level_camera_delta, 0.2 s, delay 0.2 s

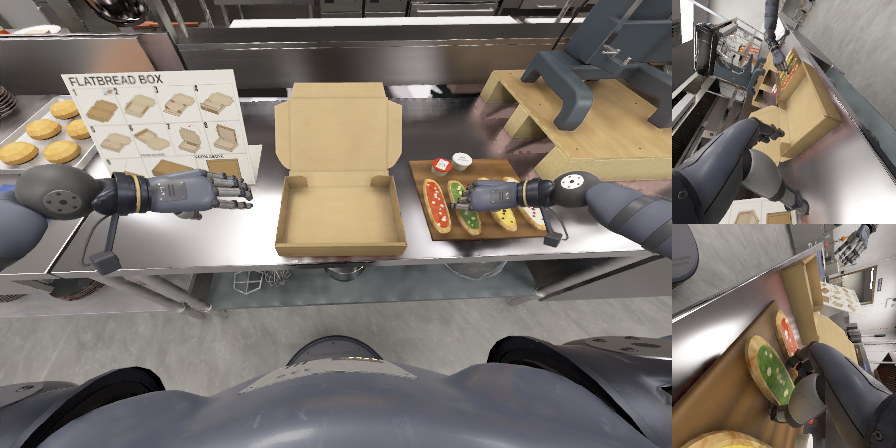R 365 512 397, -3 83 56, -100 0 -4, 34, tips 14 13 124, 14 81 125, 6 44 67, -10 40 60, -21 40 54. L -242 391 292, 7 89 45, -97 17 -19, 96, tips 15 12 123, 21 -101 126, 4 -106 126, -13 -107 121, -28 -104 102. Base. Head -4 57. Camera 537, 0 84 55, 100 0 0

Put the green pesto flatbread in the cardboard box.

R500481500500500500485t502509499i501489499m500500497r500501497l500501498 L500500500t500500500i500496499m500500500r500500500l500500500 B500500500
